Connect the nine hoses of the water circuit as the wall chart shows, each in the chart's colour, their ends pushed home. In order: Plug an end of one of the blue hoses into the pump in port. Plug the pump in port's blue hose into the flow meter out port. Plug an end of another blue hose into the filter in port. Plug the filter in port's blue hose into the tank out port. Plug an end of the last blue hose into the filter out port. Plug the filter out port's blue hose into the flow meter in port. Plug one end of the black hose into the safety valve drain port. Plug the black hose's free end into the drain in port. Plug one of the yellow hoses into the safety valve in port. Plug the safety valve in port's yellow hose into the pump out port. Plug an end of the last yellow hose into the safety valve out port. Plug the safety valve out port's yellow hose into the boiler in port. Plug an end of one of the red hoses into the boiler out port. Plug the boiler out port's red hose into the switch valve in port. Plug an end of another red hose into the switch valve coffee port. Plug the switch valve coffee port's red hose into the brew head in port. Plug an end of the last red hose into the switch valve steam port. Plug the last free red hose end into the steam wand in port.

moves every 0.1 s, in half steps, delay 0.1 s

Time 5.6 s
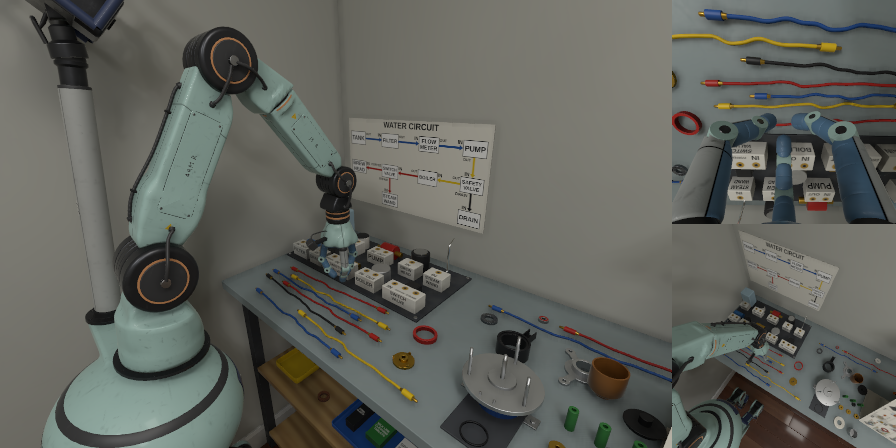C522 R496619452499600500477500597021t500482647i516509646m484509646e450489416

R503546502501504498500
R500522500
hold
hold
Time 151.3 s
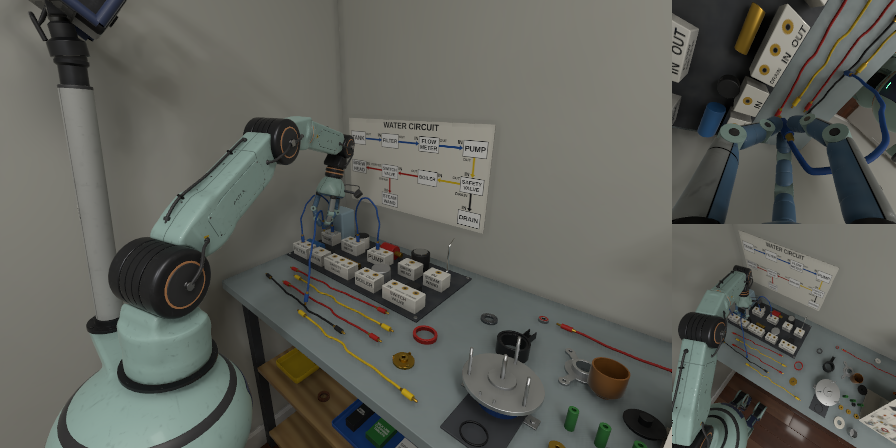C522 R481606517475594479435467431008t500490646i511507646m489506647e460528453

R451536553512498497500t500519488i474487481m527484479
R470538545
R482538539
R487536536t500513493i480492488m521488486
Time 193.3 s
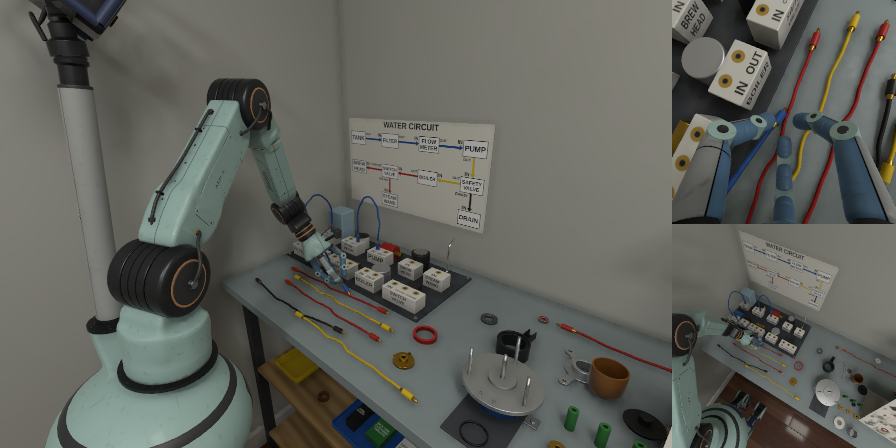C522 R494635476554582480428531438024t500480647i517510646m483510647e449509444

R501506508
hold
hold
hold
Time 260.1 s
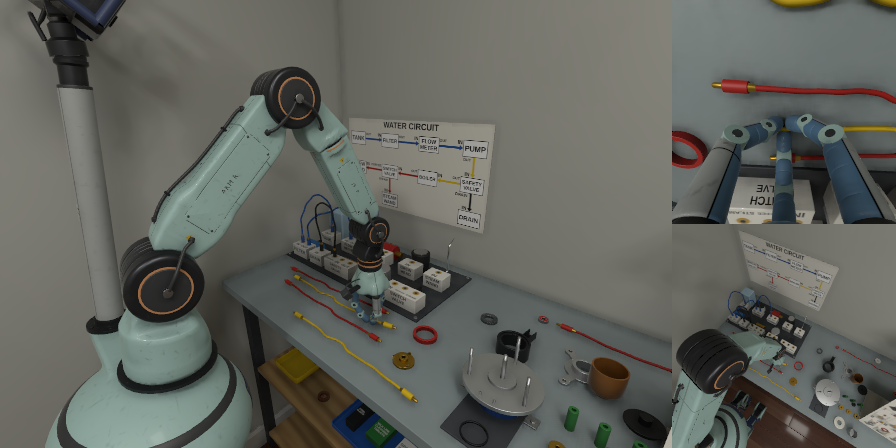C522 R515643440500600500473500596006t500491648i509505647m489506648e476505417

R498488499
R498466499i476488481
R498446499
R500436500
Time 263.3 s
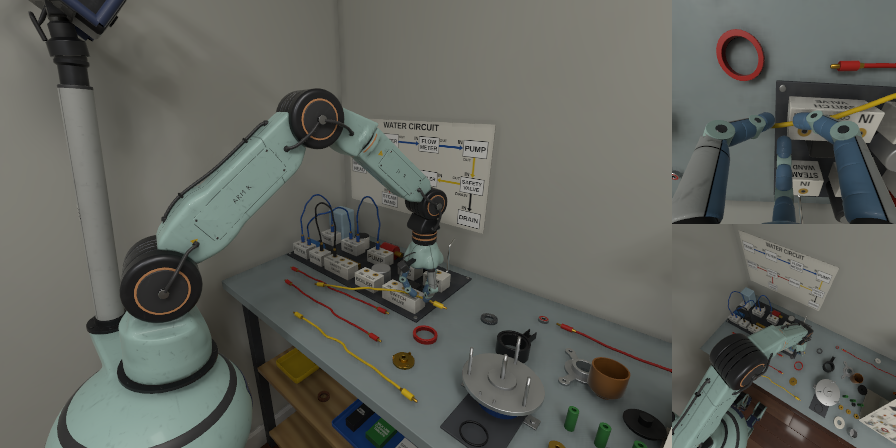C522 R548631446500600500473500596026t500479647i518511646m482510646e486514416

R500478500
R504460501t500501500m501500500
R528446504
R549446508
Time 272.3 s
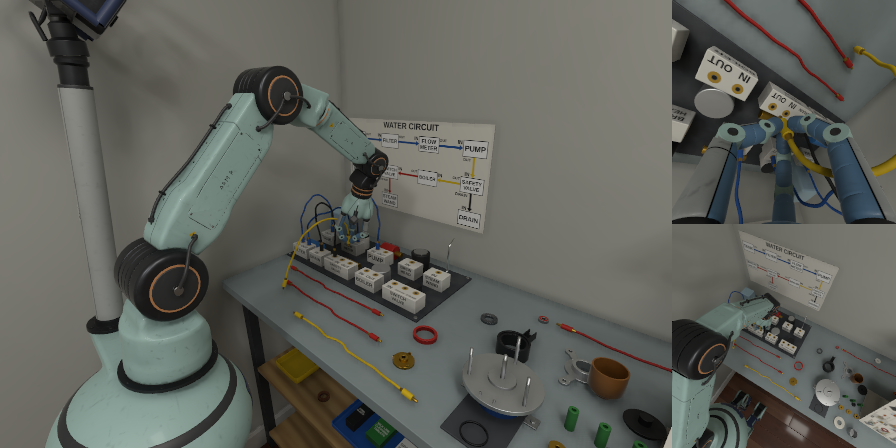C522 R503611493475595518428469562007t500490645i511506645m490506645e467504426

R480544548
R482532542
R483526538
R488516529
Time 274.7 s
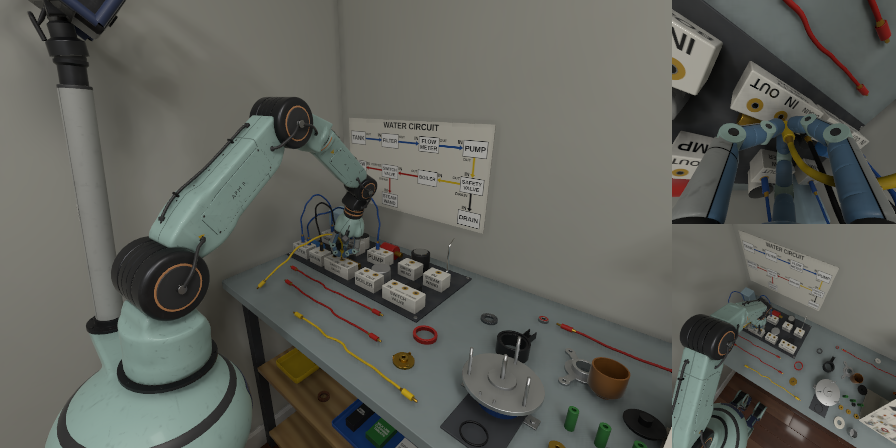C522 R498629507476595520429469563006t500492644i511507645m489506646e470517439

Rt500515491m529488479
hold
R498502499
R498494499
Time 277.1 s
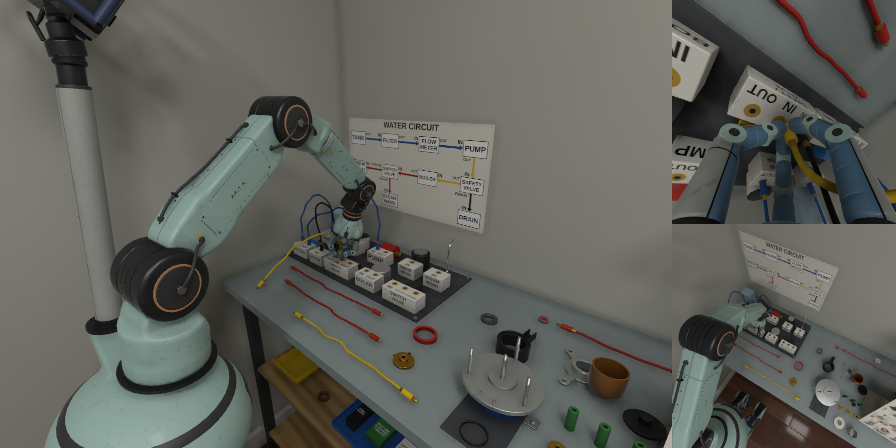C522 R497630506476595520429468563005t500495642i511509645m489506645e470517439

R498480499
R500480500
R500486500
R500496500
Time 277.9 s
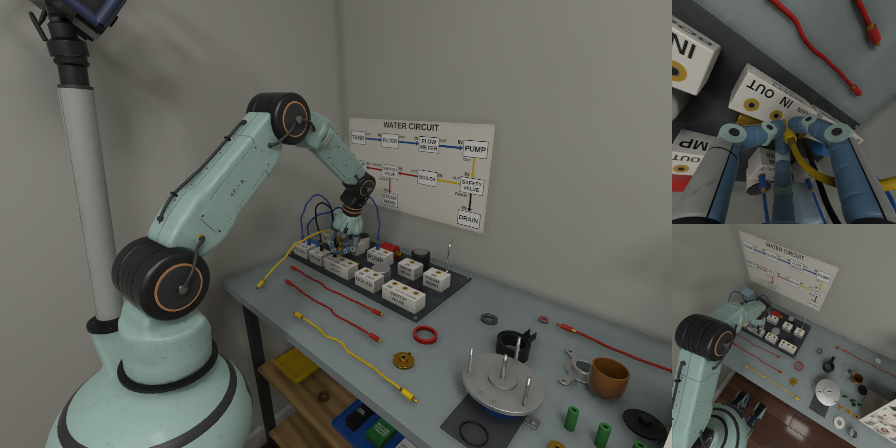C522 R497627506476595519429469563005t500494643i511508645m489505645e469515438

R503488502
R506486502
R506486502
R502490501
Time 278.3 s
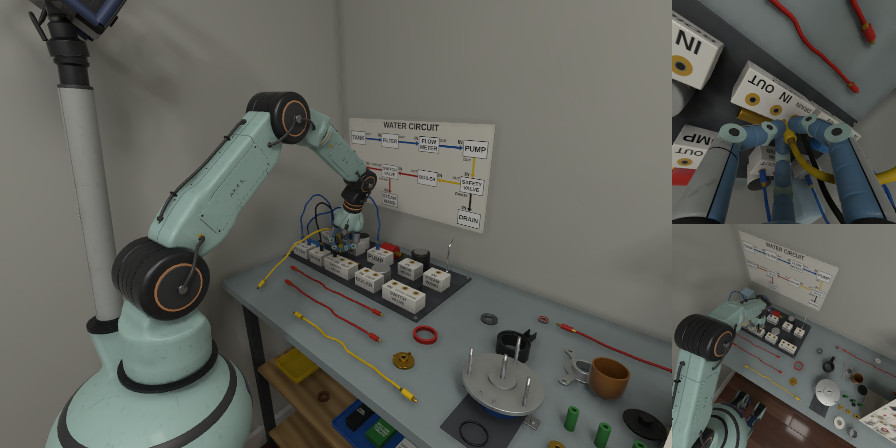C522 R498624506475595519429469563005t500494643i511508645m489505645e469515437

hold
R500500500
hold
hold
R501506498
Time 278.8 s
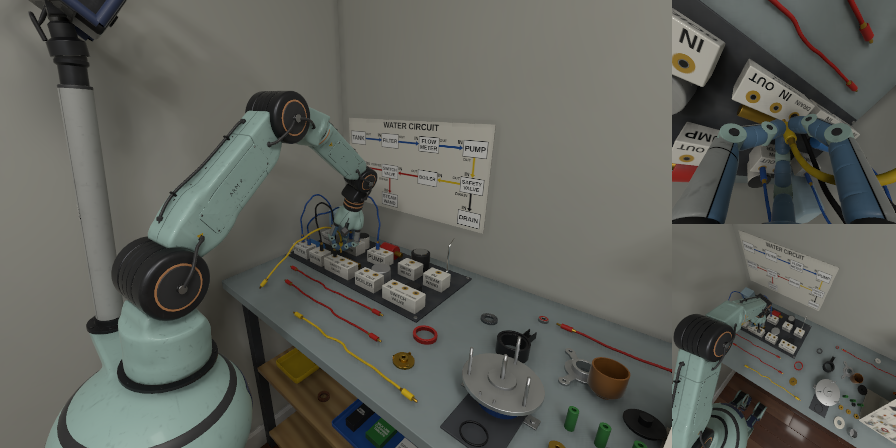C522 R498623506475595519429469563005t500494643i511508645m489505645e468515437

R501512498498500499500
R501518498495502496500
R502522497497500495500t500516490i474484481m527487481
R501520496497500495500
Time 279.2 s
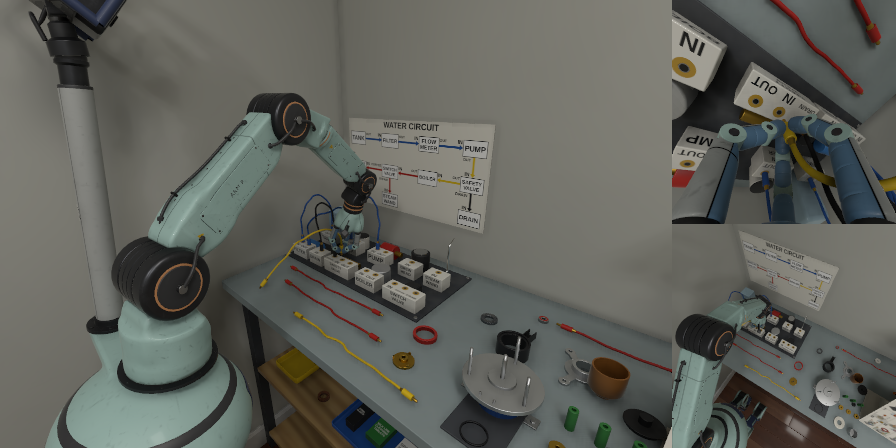C522 R498626506477596517429471564005t500494643i511508645m489505645e469516438

R501514498
hold
R500502500
hold
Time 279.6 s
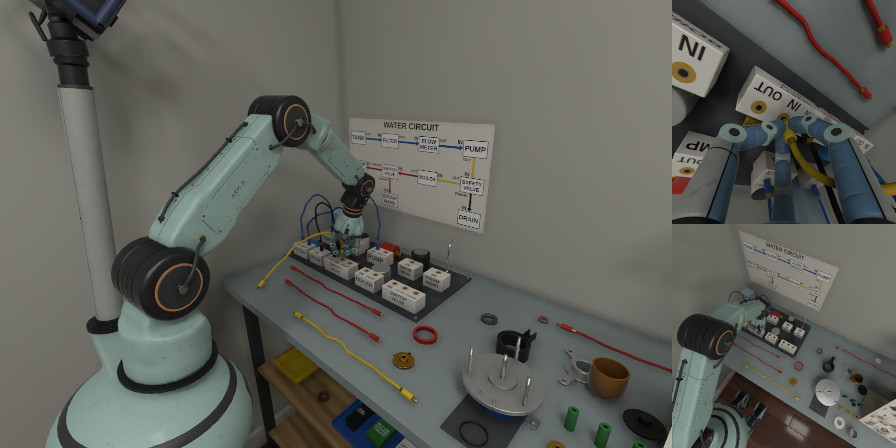C522 R498629505479596516428473564005t500494643i511508645m489505646e469517439

hold
R500502500
R500504503
R500506503
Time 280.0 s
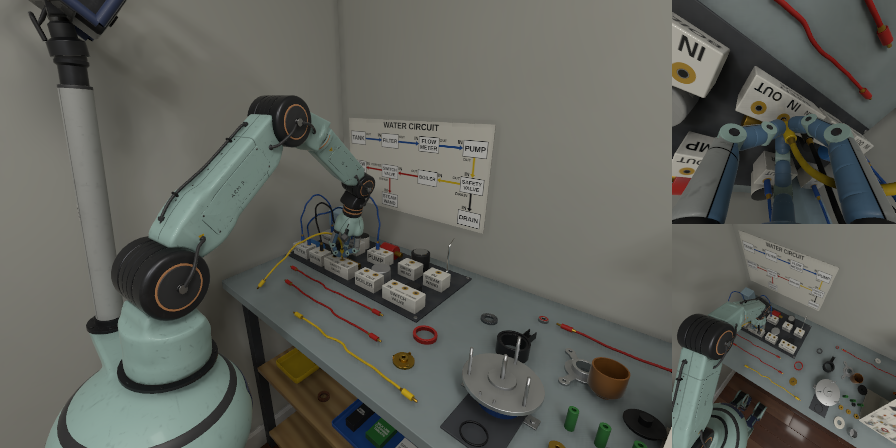C522 R498629505479596516428473564005t500494643i511508645m489505646e469517439

R499506502
R499506502
R500508503t500517489
hold
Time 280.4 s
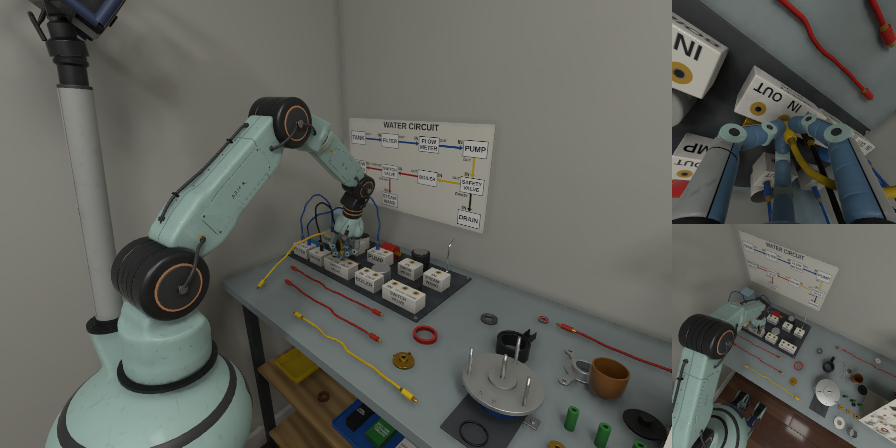C522 R498630506479596516428473564005t500494643i511508645m489504645e469517440

hold
hold
R500508500
R500512500
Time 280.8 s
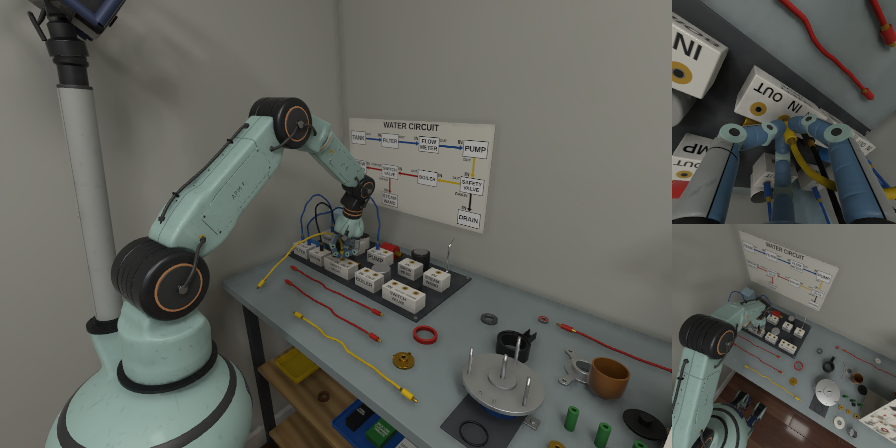C522 R498630506478596516428473564005t500494643i511508645m489505645e469518440

R500516500
R499516502
R499514502
hold
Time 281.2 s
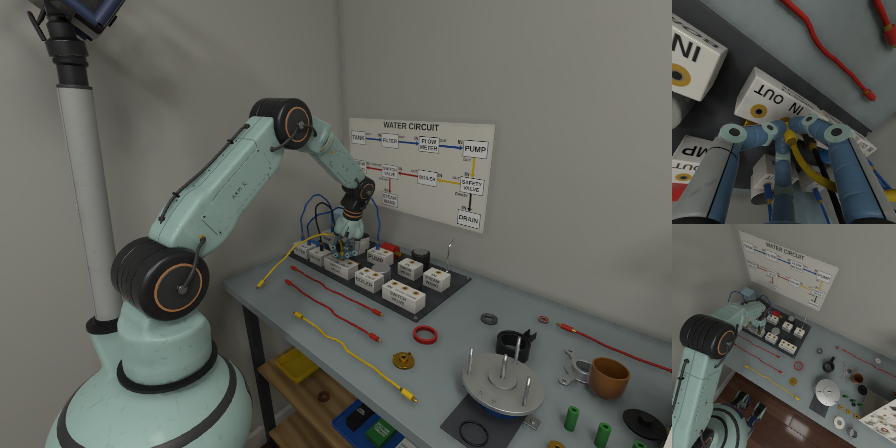C522 R498631506479596516428473564005t500495642i511508645m489505645e469518440

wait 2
R499514502
R500516500
hold
R499518502
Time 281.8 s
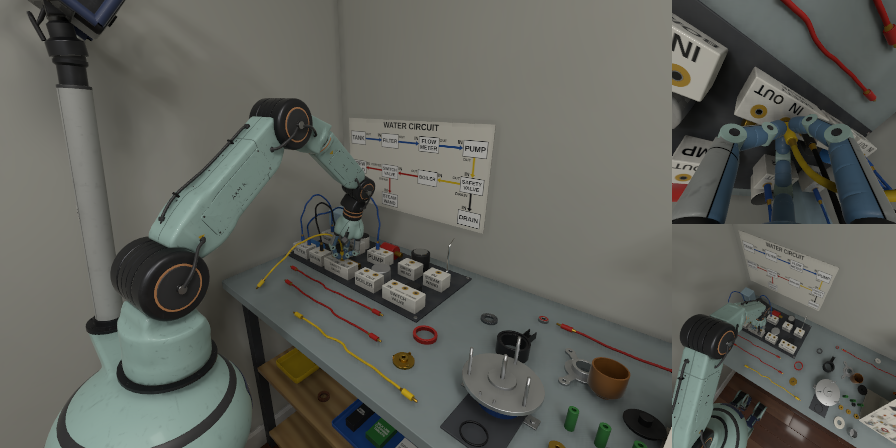C522 R498631506479596516428473564005t500495642i511508645m489505645e469518440

hold
Rt500514491m527486480
hold
hold
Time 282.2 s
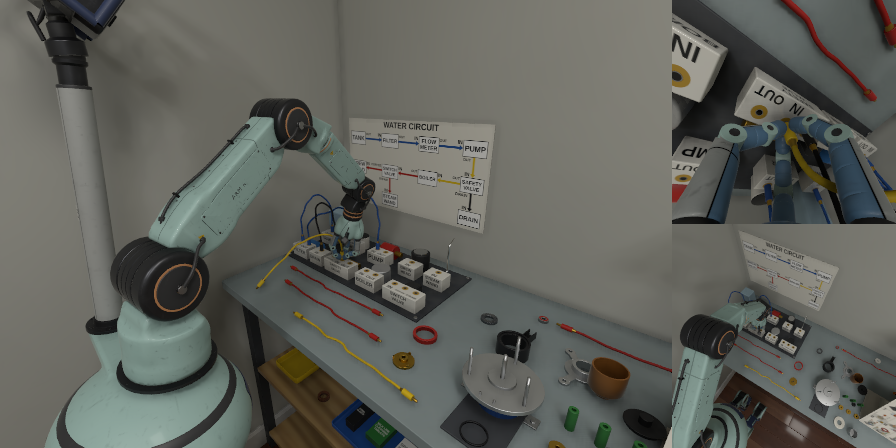C522 R498631506479596517428473564005t500495642i511509645m489505645e470518440

R500506500
R500496500498500499500t500511494i480486486m521489486
R500496500t500504498i492495496m508496496
Rt500500499i501501500m500501500
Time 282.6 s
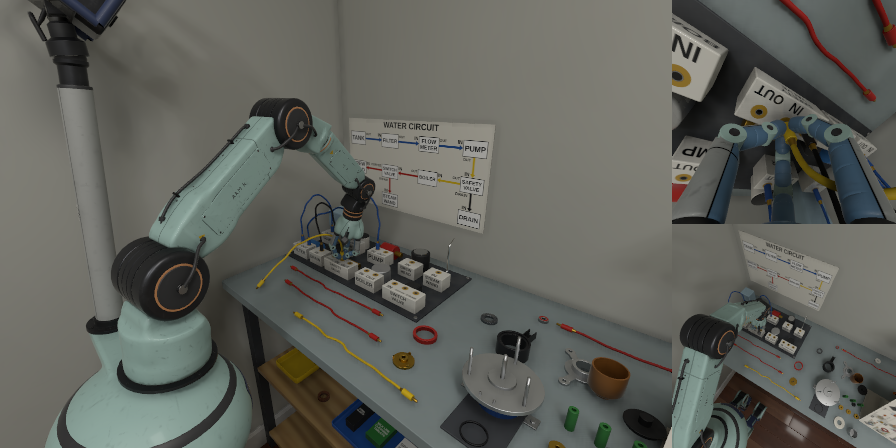C522 R498631506479596516428473564005t500494643i511508645m489504646e469518440

Rt500498499i502502500m498502500
Rt500498499m498502499
Ri501501499
hold
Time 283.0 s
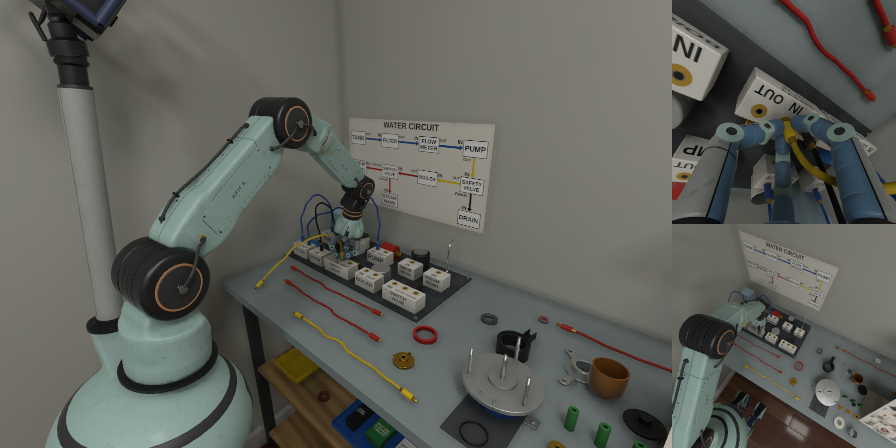C522 R498631505479596516428474564011t500492643i514510646m486506646e469518440

hold
hold
R496494502
R494484505
R494474505t500499500i499500500
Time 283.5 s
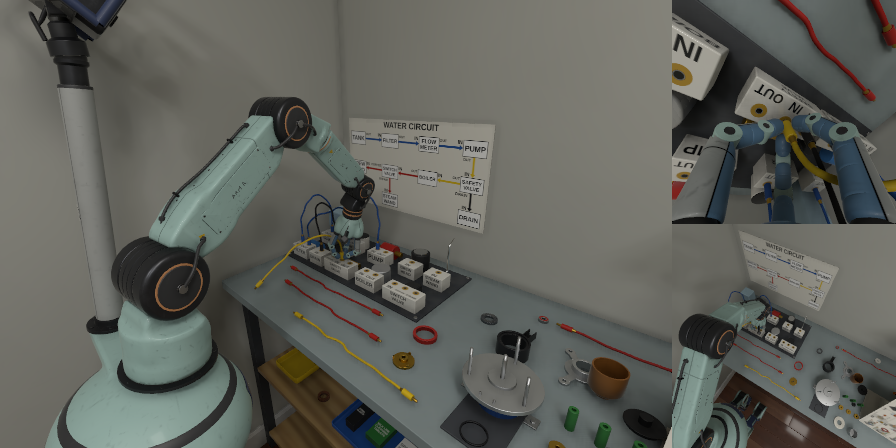C522 R498630506479596516428474564013t500491643i514510645m486507645e469517439

R495470503
R497478500
hold
R500500500t500498502i501499501m499501501
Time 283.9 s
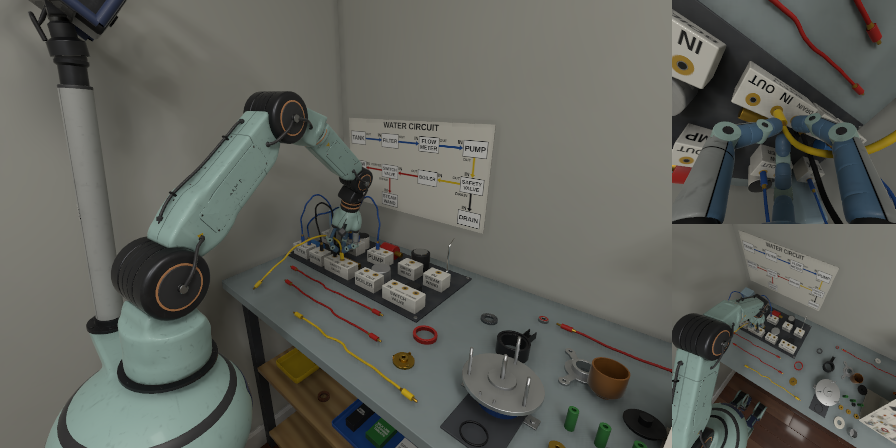C522 R497624506479596516428474564013t500489643i514510645m486507645e467514438

Rt500495503m499502501
Rt500494503i502499501
hold
Rt500497501
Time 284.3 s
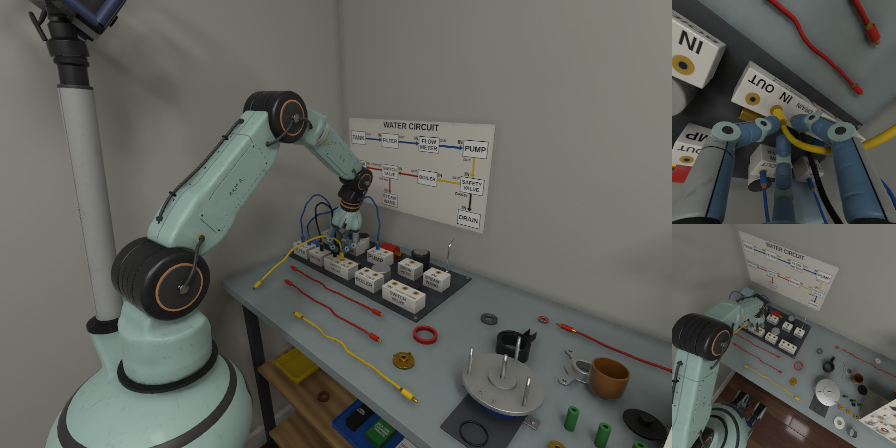C522 R497624506479596516428474564017t500485645i515510646m485508646e467514438

R501502498
R501504498t500500501i500499500
Rt500504500i496497500m503498500
hold
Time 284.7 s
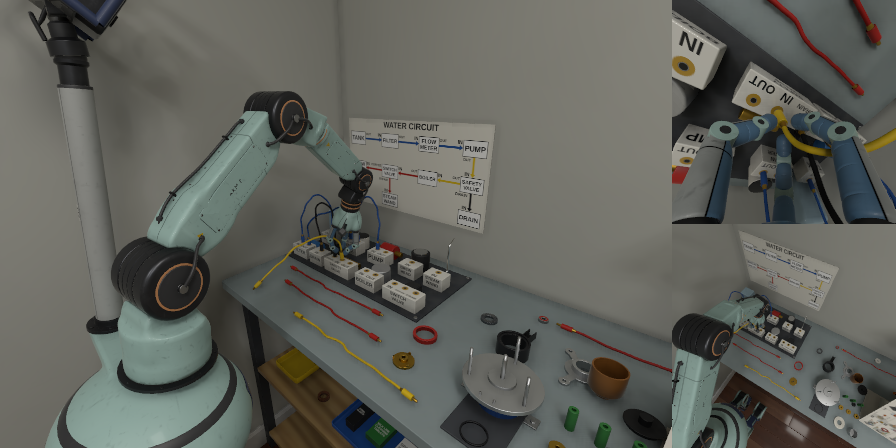C522 R497625506479596516428474564019t500483647i515509646m485509646e467515438

Rt500505500i496498500m504498500
Rt500504500i496498500m504498500
Rt500504500i496498500m504498500
Rt500499500i496498500m504498500
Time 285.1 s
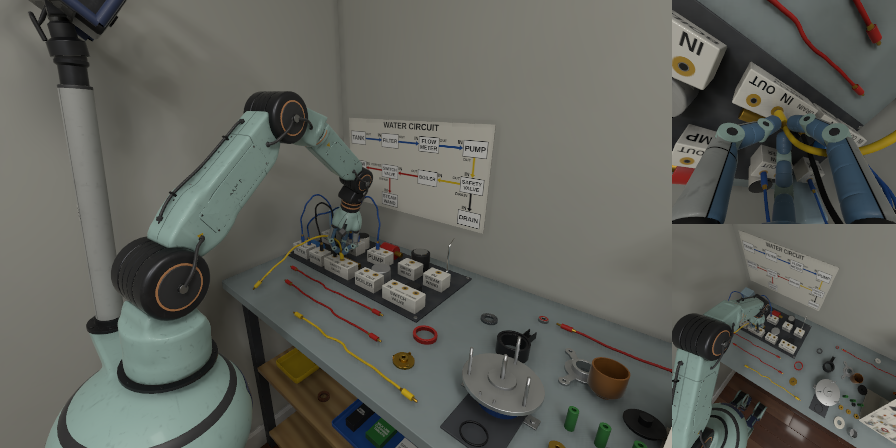C522 R497625506479596516428474564009t500488647i511506647m489506646e467515438

Ri499500500m504498500
Rm504498500
Rt500504498i495497497m504498498
Rt500510495i487493492m510494493
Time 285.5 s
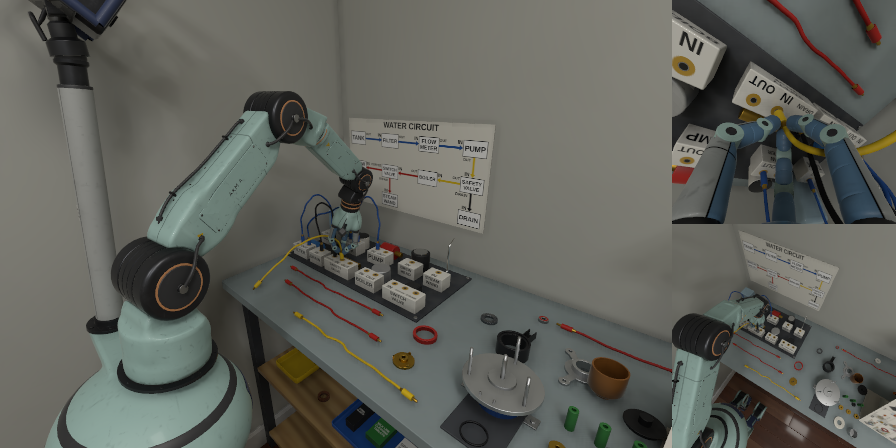C522 R497625506479596516428474564007t500487647i511506647m492505647e467515438

Ri486493492m510494493
Rt500510496i485492491m512494492
R501504498t500511494i483491489m515492490
R504508501t500512494i481490488m516492489
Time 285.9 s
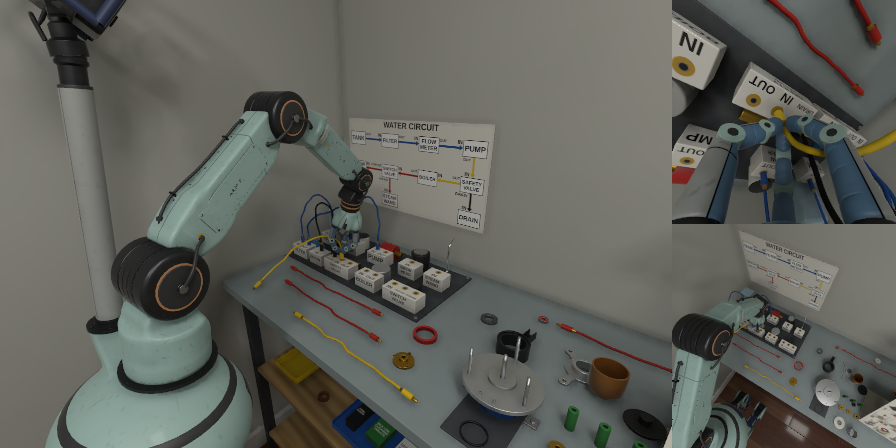C522 R497625506479596516428474564004t500491645i510505647m492504646e467515438

R504514501i480489487m517491488
R502520501t500514492i478488485m519489486
R499528502t500515491i476486483m521488484
R497534500t500516491i475486482m522487483
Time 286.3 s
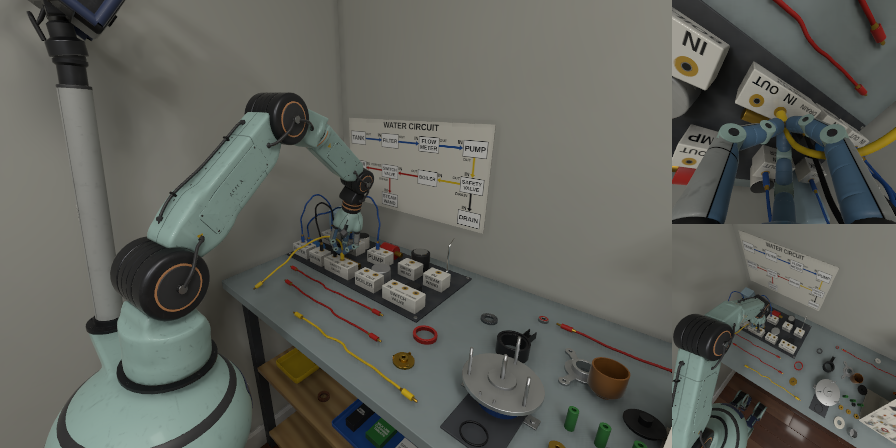C522 R498626506479596516428474564003t500492644i509506646m492505646e468515439

R497532500
Rt500514492m522487484
Rt500513493i477485484m520487485
Rt500508496i481488489m515490490
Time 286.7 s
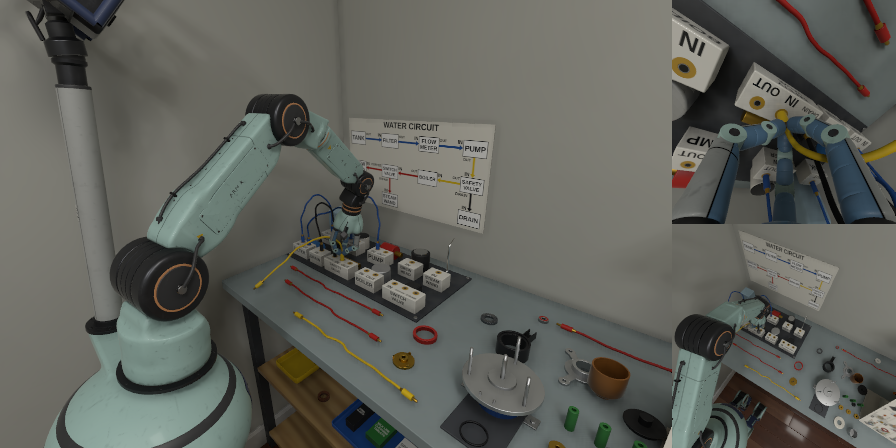C522 R498627506479596517428474564003t500493643i510507646m493506645e468516439

Rt500504499i486491493m510493494
R496530502t500500501i492494496m505496497
R496534502
R496536502
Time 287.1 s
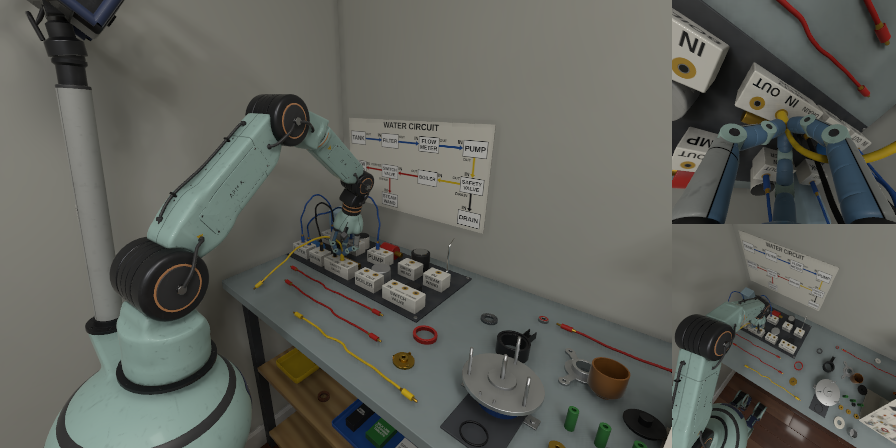C522 R498627506479596517428474564003t500493643i510507646m492506645e468516439

hold
R496522502
R496500502
R496492502t500498501i493494498m504496498
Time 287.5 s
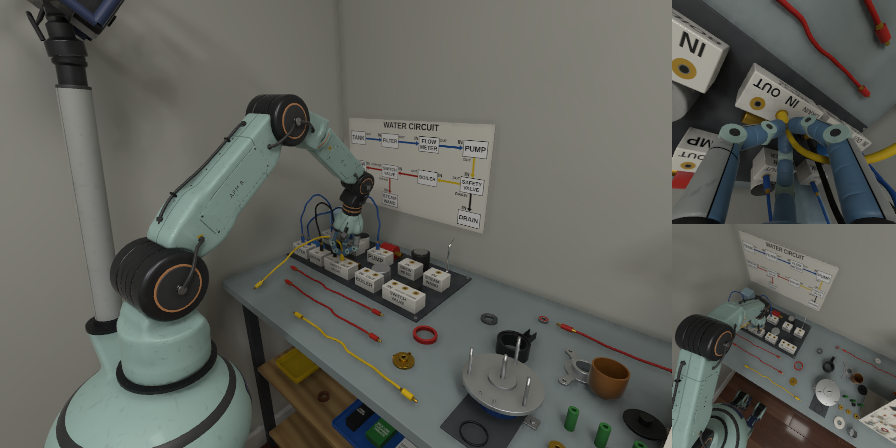C522 R498627506479596517428474564004t500493644i510508646m492507645e468516439

Rt500494501i499498499m499500499
Rt500490502i506503500m493504501
R500498500t500490502i507504500m492505501
Rt500492501i508504500m492505501
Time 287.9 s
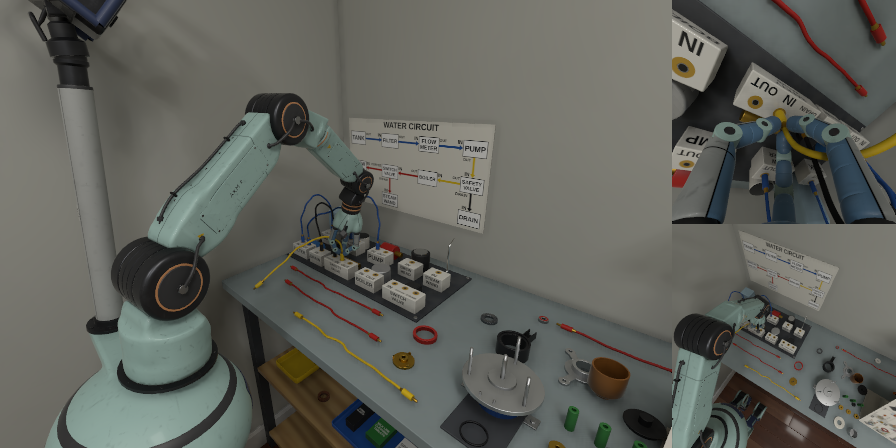C522 R498626506479596516428474564012t500485646i512507646m488507646e468516439

Ri504502501m496502501
Rt500499500
hold
R504486498
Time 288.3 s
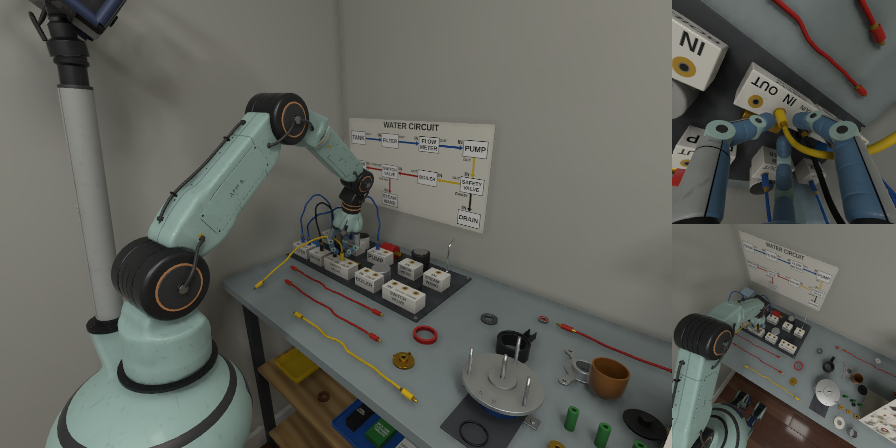C522 R498626506479596516428474564024t500480646i517510647m483510647e468515439

R508464493
R510448490
R510446490
R508460493
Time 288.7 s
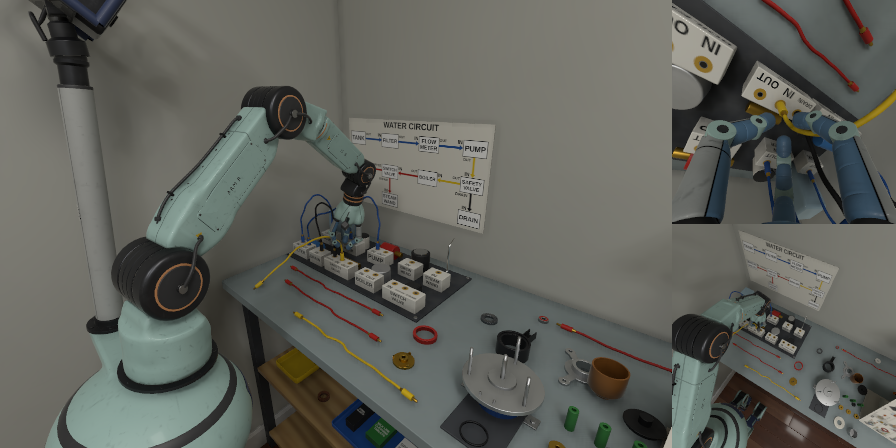C522 R499618505479596516428474564024t500480647i517510647m483510647e467512436

hold
R501498498
hold
hold
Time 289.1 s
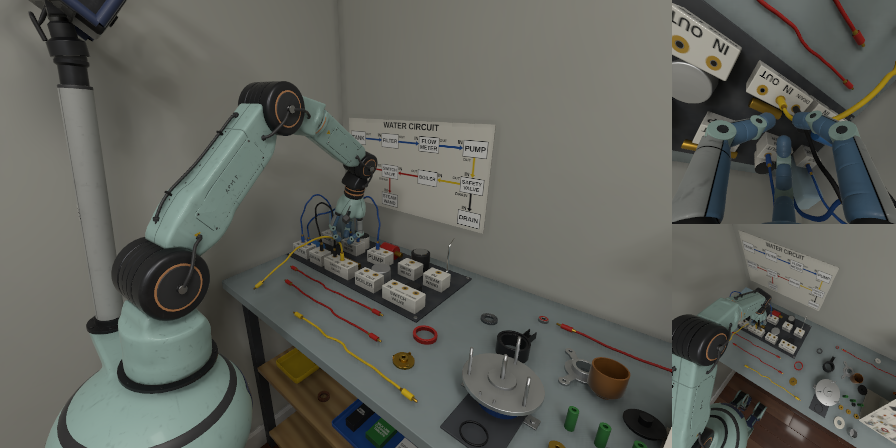C522 R500614504479596516428474564024t500480647i517510647m483510647e466510434

R495498494498506503500
R489496481494516505500
R474494465489534507500
R455494450481552511500
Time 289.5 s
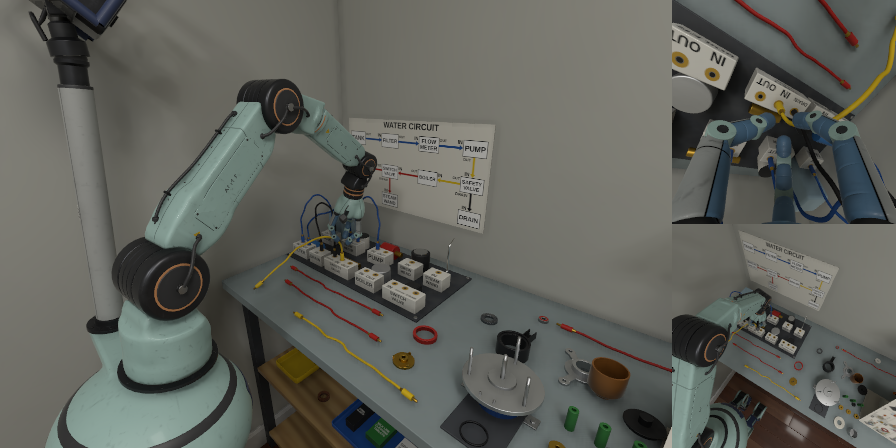C522 R498613501478596515435474571024t500480647i517510647m483510647e466509433

R441494446476564514500
R431498449475570513500
R424502454473570512500
R422504454473570512500
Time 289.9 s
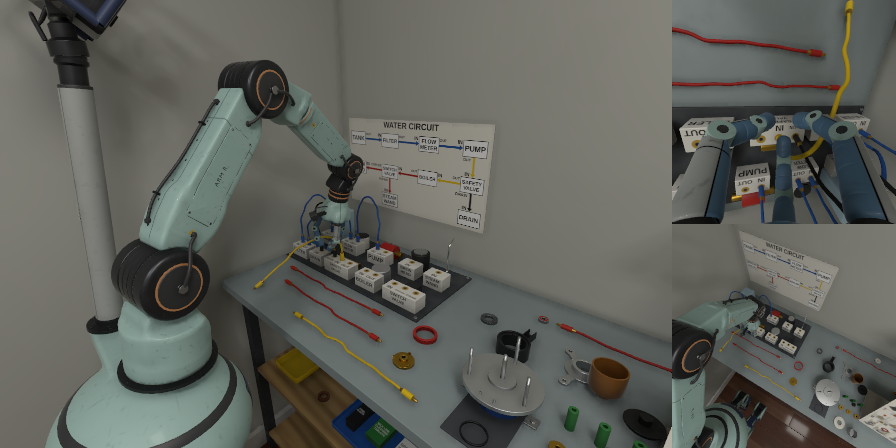C522 R485613490475596510479485596024t500480647i517510647m483510647e460501428

R421508461471570511500
R415510469470570509500
R410516485471568508500
R403522501469568507500
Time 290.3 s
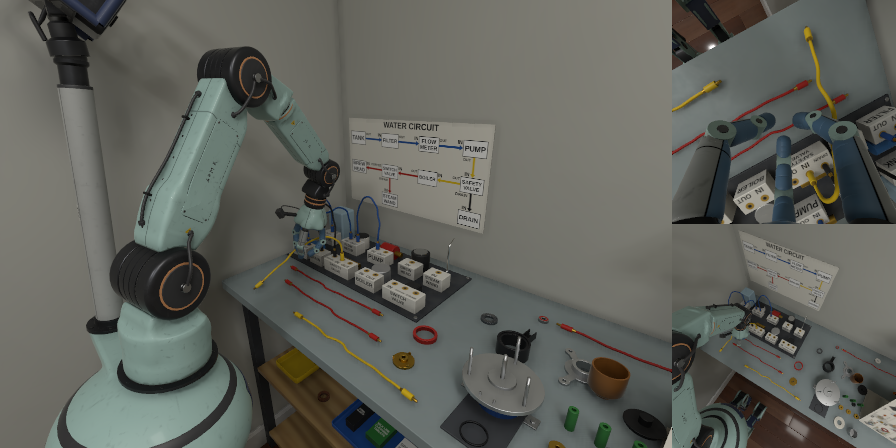C522 R467614482471596504531506595024t500480647i517510647m483510647e453495424

R400528511469566504500
R396530516469566501500
R399532515470566499500
R402534515471564498500
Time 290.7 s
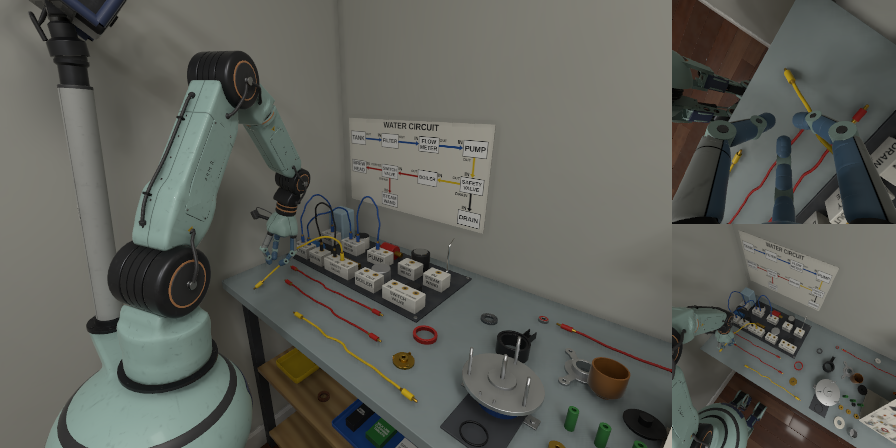C522 R445620484470595496571526565024t500480647i517510647m483510647e446496429

R418544514476556499500
R445554513481542498500
R479558511488526499500
R508556509
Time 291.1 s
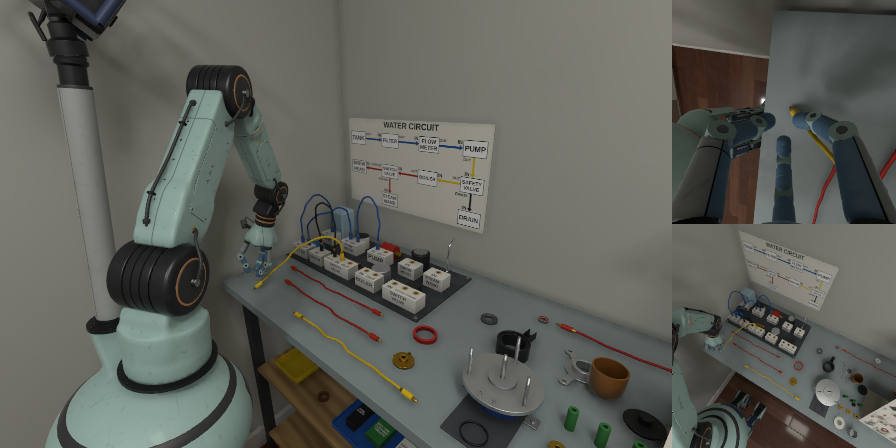C522 R429631487469595490590532530024t500480647i517510647m483510647e441501439

R521544506500504500500
R519526505
R512512504
hold
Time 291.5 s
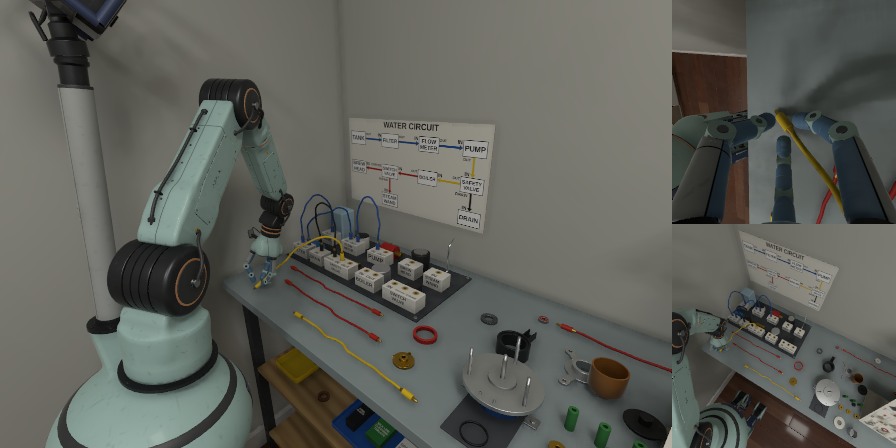C522 R433639488469595490591533527024t500480647i517510647m483510647e444507445

hold
R500500500
hold
R500502500
R498506499500500503500
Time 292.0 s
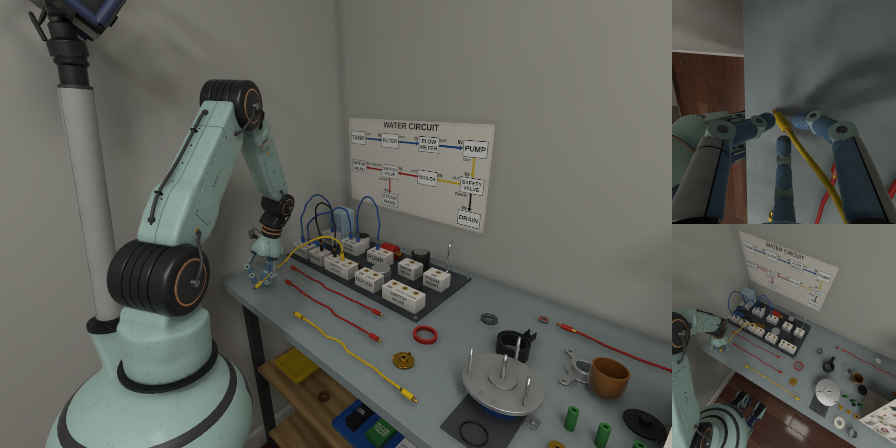C522 R433639489469595491591532527024t500480647i517510647m483510647e444508445

R498510499499500507500
R498512499498500506500
R498512499498500506500
hold
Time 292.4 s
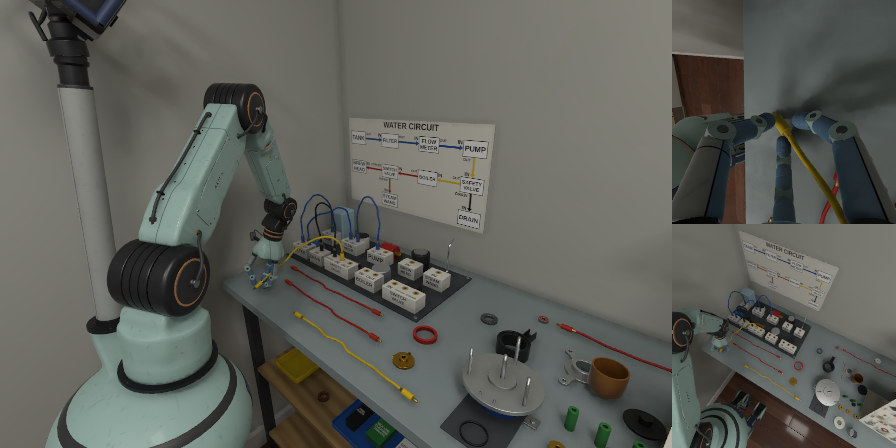C522 R432641488465593490589536526024t500480647i517510647m483510647e445510446

hold
Rt500502500i497498500m503499500
Rt500505500i495497500m505497500
Ri495497500
Rt500505500i494497499m505497499
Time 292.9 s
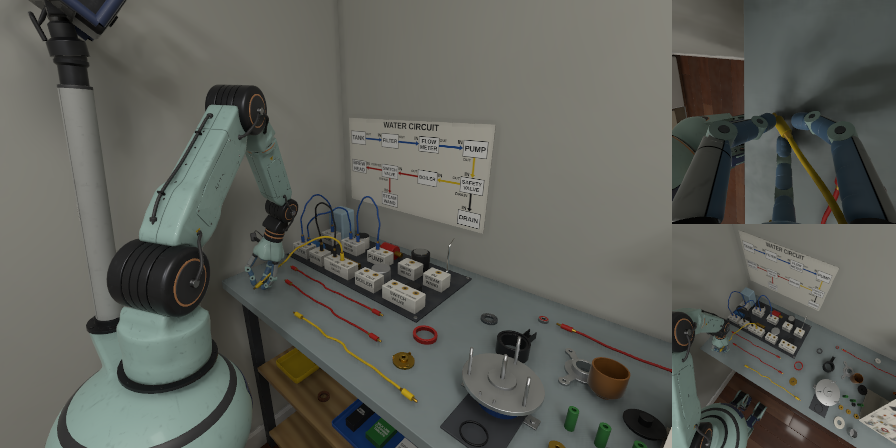C522 R432642488464593490589537527020t500482647i515509647m485509647e446511447

Rt500505500i494497499m505497499
Rt500501499i498499499m502499499
Rt500509495i488493493m512493493
Rt500516490i479488485m521488485
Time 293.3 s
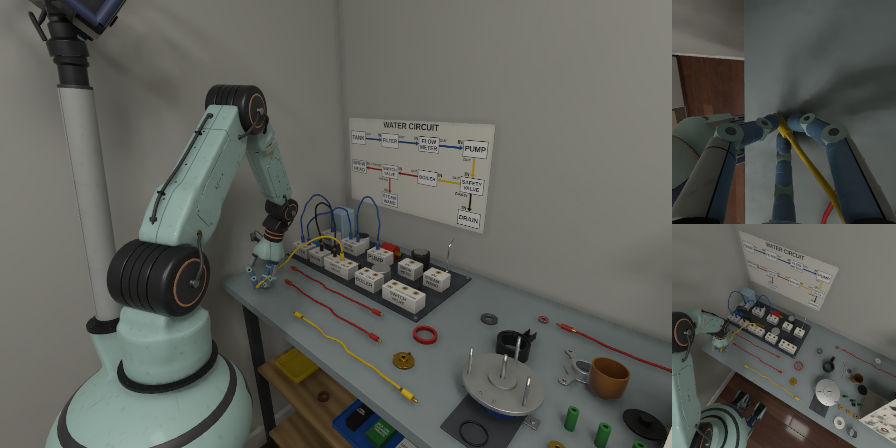C522 R432642488464593490589537527012t500486647i512507648m488507647e446510447

Rt500521487i474485480m526485480
Rt500520489m525486482
Ri475487482
hold
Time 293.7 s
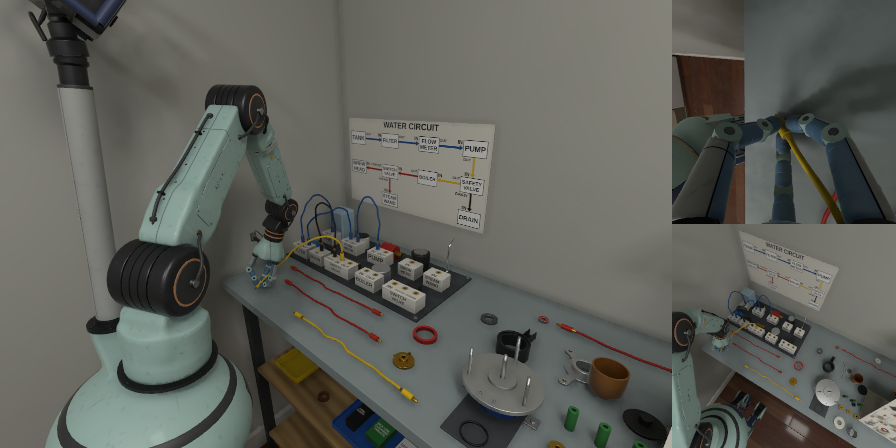C522 R432642488464593490589537527008t500488645i510505646m489505645e446511447

hold
R506490502t500518489
R516474502
R531456499502496494500
R546442490507488485500
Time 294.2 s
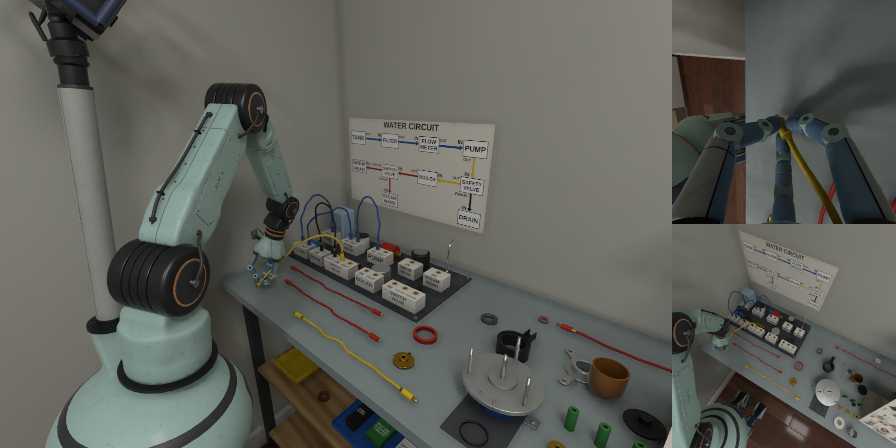C522 R434639489464593490589537527008t500488645i510505646m489505645e446509445

R562438472512478471500
R578440455518468461500
R588444442520462455500
R593446436523458452500
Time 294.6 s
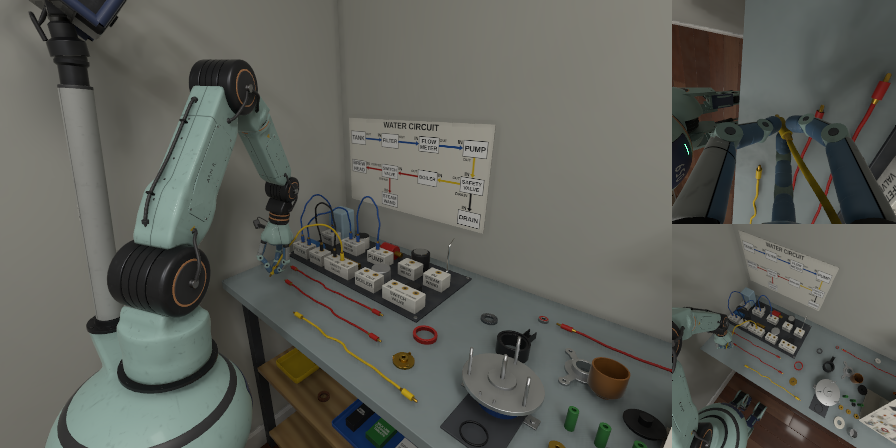C522 R447627483484598495589517542008t500488645i510505646m489505645e444497432

R593448436523460454500
R591452439521464463500
R581464454514468473500
R573476471508472483500m525488483
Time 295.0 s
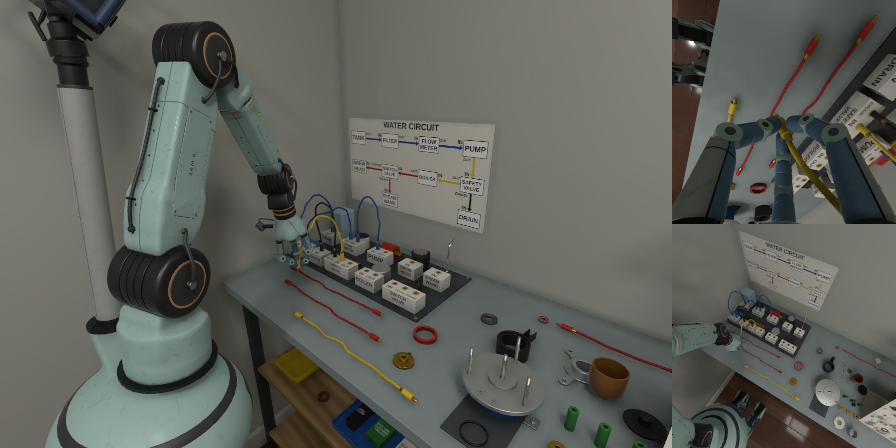C522 R468615470514598512573482566008t500488645i510505646m489505645e440485411

R564490489501476496500
R561496500500478503500
R555500505501478506500
R555500505503476505500
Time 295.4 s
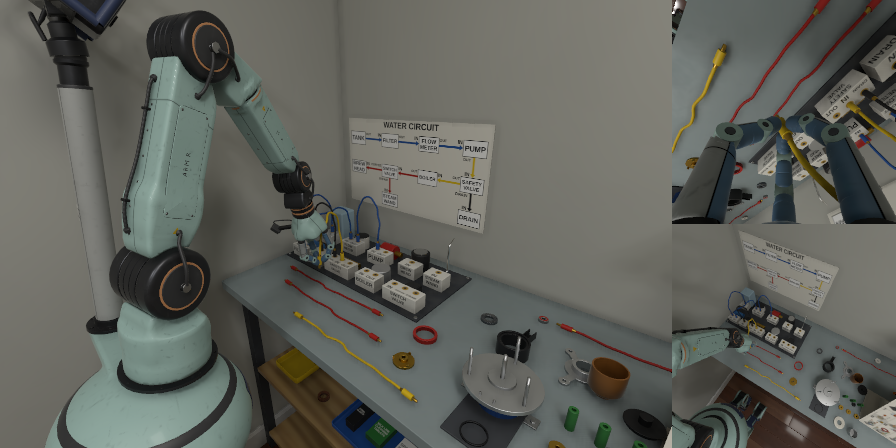C522 R483612467516597518558475578008t500488645i510505646m490506645e442484407

R555500505508476503500
R555500505510476503500
R555500505513474500500i474488482
R553500506515474497500
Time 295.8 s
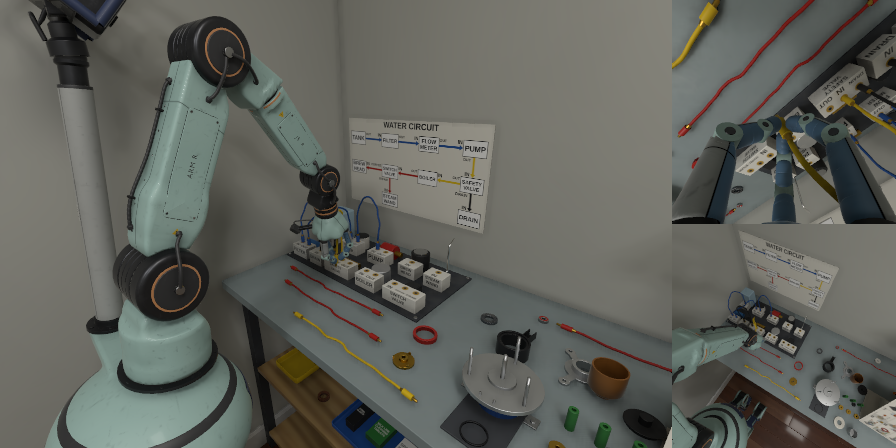C522 R495612468509596526545473585008t500488645i510505646m490506645e449487409

R552500505518474494500
R552502505517472491500
R553502511517472488500
R552502518516472490500
